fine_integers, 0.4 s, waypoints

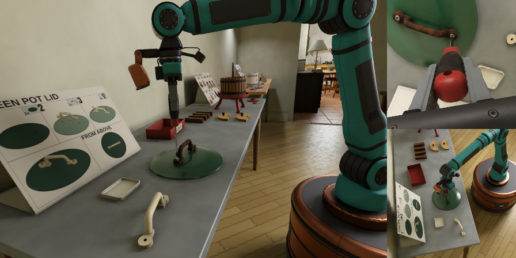R 806 -79 213, 0 0 -100, 12 99 0, 31. Camera 924 527 319, -27 -92 -28, -96 29 -5
80613,-7937,21331,1897,31355,-20,3128

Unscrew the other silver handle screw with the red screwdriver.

80719,-7718,21401,15850,27146,-9,2164
